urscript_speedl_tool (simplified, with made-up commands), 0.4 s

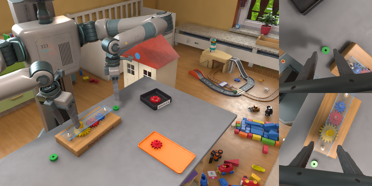R -292 614 707, 13 98 17, 93 -6 -37, 70. L -122 649 959, 3 100 -7, 17 -7 -98, 48. Base. Camera 738, 0 55 83, 100 1 0

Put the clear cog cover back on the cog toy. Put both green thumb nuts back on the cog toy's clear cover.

right: speedl(in_tool([-0.164, -0.066, 0.075, 0.17, -0.29, -0.75]), a=5)
right: rq_move(115)
left: speedl(in_tool([-0.012, 0.003, 0.023, 0.09, 0.03, -1.94]), a=5)
left: rq_move(159)
set_base([0.000, 0.000, 0.000])
